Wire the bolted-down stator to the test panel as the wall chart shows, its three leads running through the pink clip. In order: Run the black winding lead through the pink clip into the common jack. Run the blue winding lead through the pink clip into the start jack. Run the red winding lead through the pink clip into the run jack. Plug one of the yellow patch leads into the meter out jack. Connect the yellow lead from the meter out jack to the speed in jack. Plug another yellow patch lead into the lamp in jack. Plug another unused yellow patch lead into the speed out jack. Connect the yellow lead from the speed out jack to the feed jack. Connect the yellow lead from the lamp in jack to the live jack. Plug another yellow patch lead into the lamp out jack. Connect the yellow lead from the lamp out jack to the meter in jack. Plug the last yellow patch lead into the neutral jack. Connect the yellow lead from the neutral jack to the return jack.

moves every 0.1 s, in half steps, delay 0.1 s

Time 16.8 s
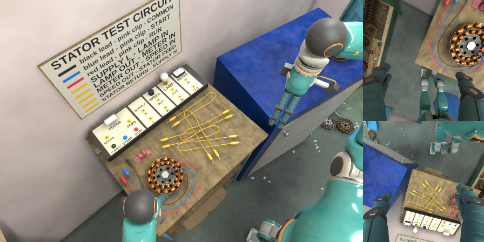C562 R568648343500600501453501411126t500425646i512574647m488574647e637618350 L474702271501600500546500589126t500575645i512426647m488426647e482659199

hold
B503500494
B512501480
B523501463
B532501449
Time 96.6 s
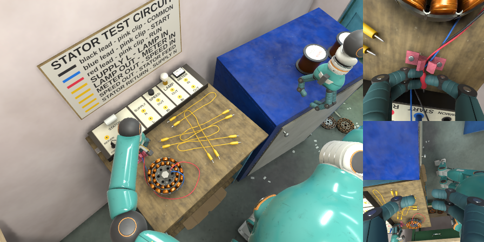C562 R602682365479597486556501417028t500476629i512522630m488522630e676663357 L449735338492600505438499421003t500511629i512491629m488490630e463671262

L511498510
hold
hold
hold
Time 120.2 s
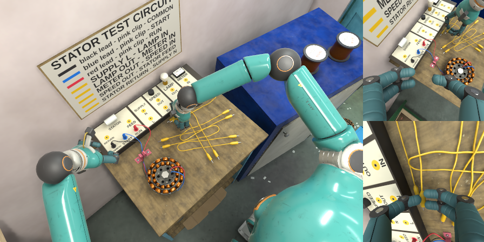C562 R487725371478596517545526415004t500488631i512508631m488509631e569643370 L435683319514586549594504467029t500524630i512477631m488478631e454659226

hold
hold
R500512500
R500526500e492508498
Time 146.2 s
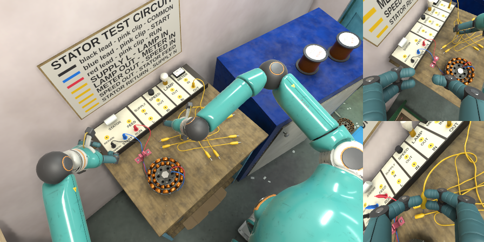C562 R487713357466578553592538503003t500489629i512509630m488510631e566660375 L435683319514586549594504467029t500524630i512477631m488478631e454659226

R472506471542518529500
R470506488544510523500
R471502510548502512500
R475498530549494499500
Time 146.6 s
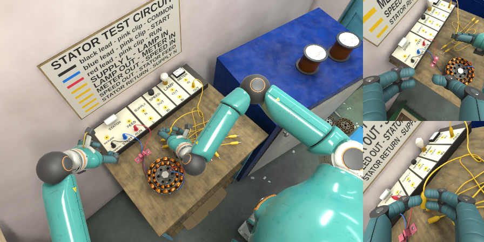C562 R480713353460550577584554508003t500489629i512509630m488510631e552662363 L435683319514586549594504467029t500524630i512477631m488478631e454659226

R478494551549488486500
R481492568547486476500
R484488583545486471500
R486486589544488468500
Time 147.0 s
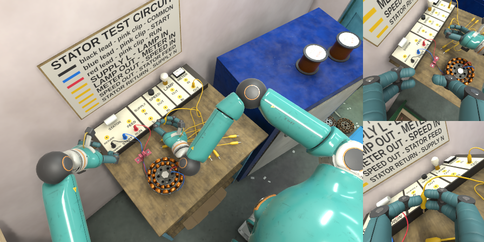C562 R475711365458524587587536532003t500489629i512509630m488510631e549661358 L435682319514586549594504467029t500524630i512477631m488478631e454659226

R490488586541490466500
R492492576535492468500
R495502557527494475500
R496516536519496483500
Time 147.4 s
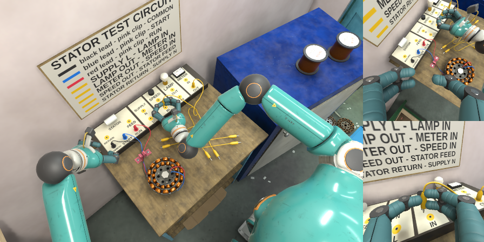C562 R473708383456508589590503544003t500489629i512509630m488510631e551658360 L435683319514586549594504467029t500524630i512477631m488478631e454659226

R499522517
R499518506504500497500
R500510500
hold
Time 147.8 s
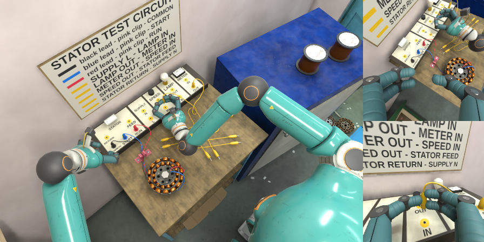C562 R473712387455505589589495545003t500489629i512509630m488510631e550661360 L435683319514586549594504467029t500524630i512477631m488478631e454659226

hold
hold
hold
R503508499
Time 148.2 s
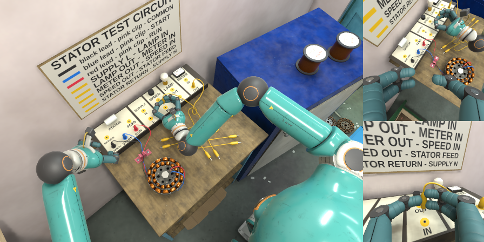C562 R473712386455505589589495545003t500489629i512509630m488510631e550661360 L435683319514586549594504467029t500524630i512477631m488478631e454659226

R504514497497500501500
R504520497
R503520499
R503520499
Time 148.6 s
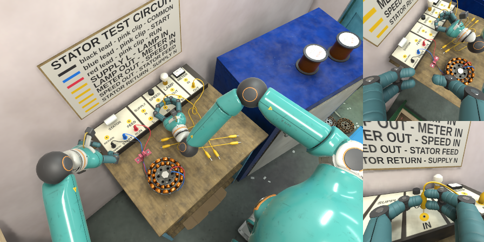C562 R474716386455506589589496545003t500489629i512509630m488510631e550663360 L435683319514586549594504467029t500524630i512477631m488478631e454659226

R500516500e494510495
R500514500e495502493
R500510500e497502496
hold
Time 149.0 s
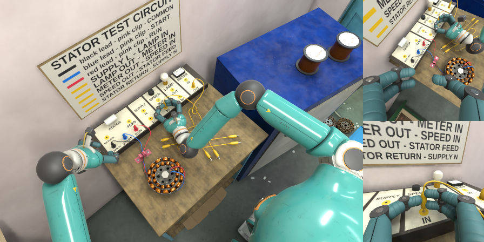C562 R474718386455505589589496545003t500489629i512509631m488510631e549665359 L435682319514586549594504467029t500524630i512477631m488478631e454659226

hold
hold
R503510499
R503516499
R503524499
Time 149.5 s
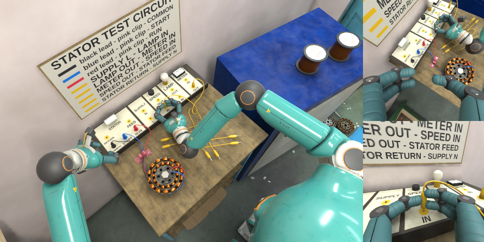C562 R474720386455505589589496545003t500489629i512509631m488510631e548666359 L435683319514586549594504467029t500524630i512477631m488478631e454659226

R503526499
R503532499
R503538499
R503532499
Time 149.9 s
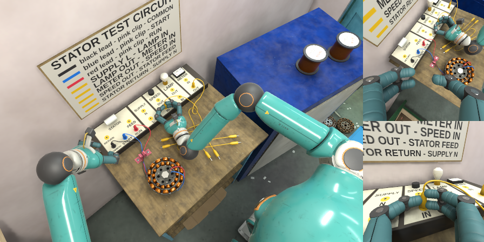C562 R474721386455504589589497545003t500489629i512509631m488510631e548667359 L435682319514586549594504467029t500524630i512477631m488478631e454659226

R503530499
R503520499
R503510499
R503504499
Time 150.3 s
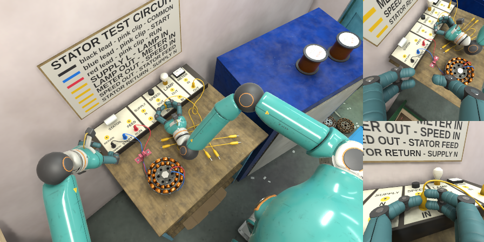C562 R474721386455505589589497545003t500489629i512509631m488510631e548668359 L435683319514586549594504467029t500524630i512477631m488478631e454659226

R503498499
hold
R500502500
hold
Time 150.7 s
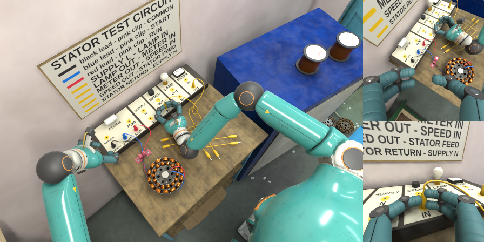C562 R474721386455506589589496545003t500489629i512509631m488510631e548667359 L435682319514586549594504467029t500524630i512477631m488478631e454659226

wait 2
Rt500516488i500486491m500485491
R503504499t500506496i500497496m500496496
Rt500493500i500509499m500508499
Rt500487502i500513500m500513500
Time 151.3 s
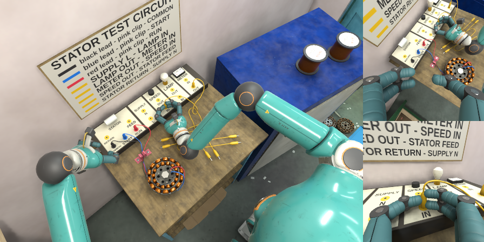C562 R474721386455505589589496545004t500489629i512510630m488510630e548667359 L435682319514586549594504467029t500524630i512477631m488478631e454659226

R500502500t500485503i500514501m500514501
R500496500t500491501i500508501m500511501
R502488496t500497499m500507500
R505480489t500501499m500501500
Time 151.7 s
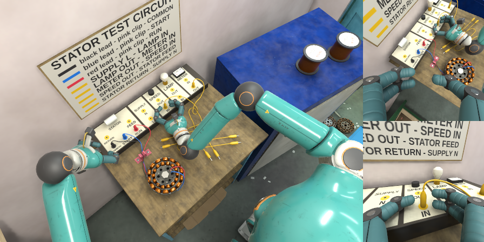C562 R474721386455506589589496545031t500475630i512523631m488524631e548667359 L435683319514586549594504467029t500524630i512477631m488478631e454659226

R511472477m500498500
R516468466500498500500t500501500
R521462461496494505500
R522460464488490507500
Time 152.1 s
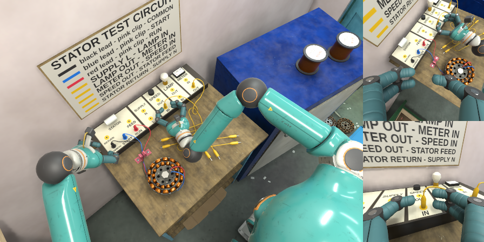C562 R477715380454506588588496547029t500476630i512523631m488523631e549662359 L435682319514586549594504467029t500524630i512477631m488478631e454659226

R517466475480480510500
R513474486471472515500
R512480493465470519500
R512484494459468520500
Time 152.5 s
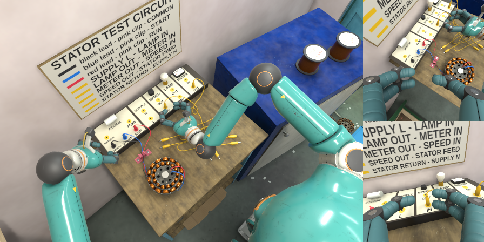C562 R480708375439516577579514560029t500476630i512523631m488523631e558652365 L435682319514586549594504467029t500524630i512477631m488478631e454659226

R513488491457468520500
R516490490457470520500
R518492486457470520500
R521492484456470517500
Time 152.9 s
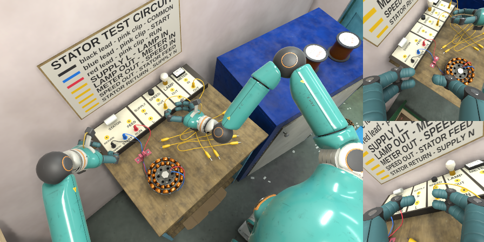C562 R483705372420526554560545566029t500476630i512523631m488523631e577649377 L435682319514586549594504467029t500524630i512477631m488478631e454659226

R526492479454470513500
R526494477454470513500
R528496474453470511500
R531498473453470506500
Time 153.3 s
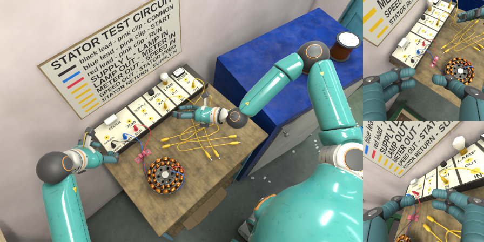C562 R489704366408531525540572558029t500476630i512523631m488523631e597651385 L435682319514586549594504467029t500524630i512477631m488478631e454659226

R534498470453470502500
R535500468454468498500
R537500464457466493500
R537500464460466487500
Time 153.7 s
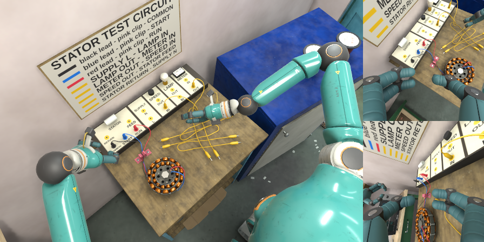C562 R496704359406534492529588537029t500476630i512523631m488523631e614656388 L435682319514586549594504467029t500524630i512477631m488478631e454659226

R537500464462464482500
R535500464467462477500
R533500463472462471500
R531502464480464464500e469448485
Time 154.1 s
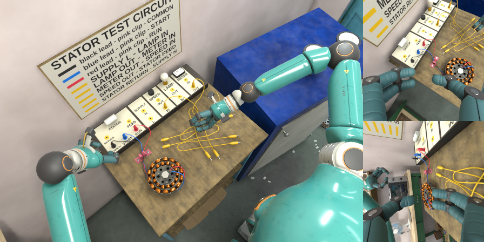C562 R505704350419541458535591521029t500476630i512523631m488523631e621653387 L435683319514586549594504467029t500524630i512477631m488478631e454659226

R526504468491468458500e454442480
R525508472499470455500e444442478
R521508475507474452500e438450477
R517512477514478451500e434458475
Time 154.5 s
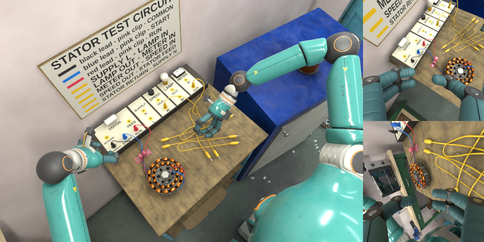C562 R511706343447559440556578527029t500476630i512523631m488523631e612641383 L435682319514586549594504467029t500524630i512477631m488478631e454659226

R512514479521482452500e430460471
R509516482526486455500e429466468
R508516484532490456500e428470465
R507518486536494457500e427476463
